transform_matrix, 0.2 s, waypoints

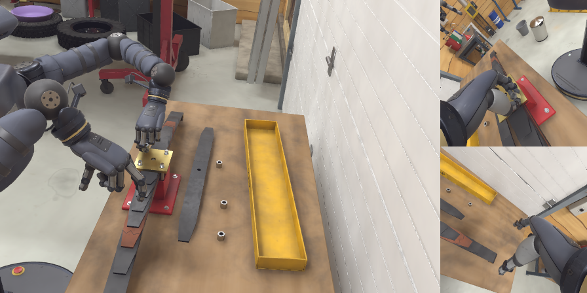R 491 -289 320, 0 0 -100, 100 0 0, 96, tips 15 -12 123, 23 106 124, 6 106 125, -10 40 66, -21 39 60. L 452 146 148, 0 1 -100, 16 99 0, 12, tips 15 -33 123, 23 -59 125, 6 -60 125, -10 -40 63, -21 -39 57. Base. Camera 731 -984 892, -4 85 -53, 99 10 8
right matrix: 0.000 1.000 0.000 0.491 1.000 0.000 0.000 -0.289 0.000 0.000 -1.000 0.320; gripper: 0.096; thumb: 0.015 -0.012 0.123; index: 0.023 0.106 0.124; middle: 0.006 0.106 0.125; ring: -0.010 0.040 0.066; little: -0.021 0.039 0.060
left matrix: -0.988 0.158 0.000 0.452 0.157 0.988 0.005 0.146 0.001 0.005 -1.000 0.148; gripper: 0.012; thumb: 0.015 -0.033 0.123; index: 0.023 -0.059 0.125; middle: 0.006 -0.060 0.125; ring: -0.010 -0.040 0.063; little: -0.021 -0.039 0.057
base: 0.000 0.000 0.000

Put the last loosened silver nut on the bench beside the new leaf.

right matrix: 0.000 1.000 0.000 0.492 1.000 0.000 0.000 -0.289 0.000 0.000 -1.000 0.320; ring: -0.010 0.040 0.067
left matrix: -0.964 -0.265 -0.003 0.453 -0.265 0.964 0.005 0.146 0.002 0.005 -1.000 0.149; gripper: 0.000; thumb: 0.016 -0.048 0.118; index: 0.022 -0.050 0.122; middle: 0.006 -0.050 0.121; ring: -0.010 -0.041 0.060; little: -0.020 -0.039 0.055
